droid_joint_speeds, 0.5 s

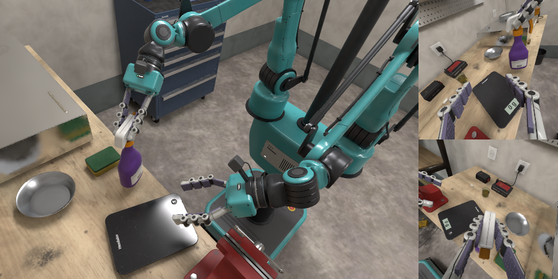R joints 17 13 114 40 57 123, 666 -227 242, 68 36 -64, 46 -89 0, 23. L joints -1 22 131 55 53 106, 662 -6 189, 58 -67 -47, -79 -61 -10, 80. Torso joints 150. Camera 888 198 726, -55 -41 -72, -70 70 14

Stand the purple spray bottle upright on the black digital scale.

[-0.36, 0.21, -0.05, -0.06, -0.08, 0.10, 1.00, 0.00, -0.01, 0.00, 0.00, 0.00, 0.00, 0.31, 0.000]
